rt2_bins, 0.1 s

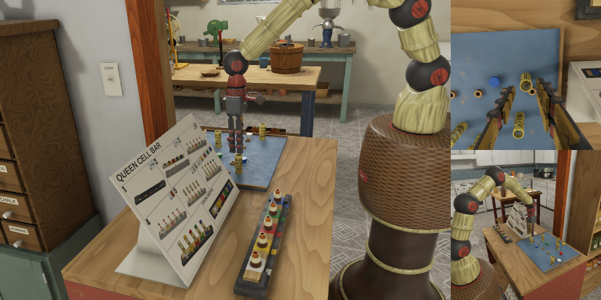R 667 9 118, 0 0 -100, 36 93 0, 39. Base. Camera 750 1093 595, -3 -91 -42, -100 5 -4

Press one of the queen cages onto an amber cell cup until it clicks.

0 128 128 127 128 128 128 180 128 128 128
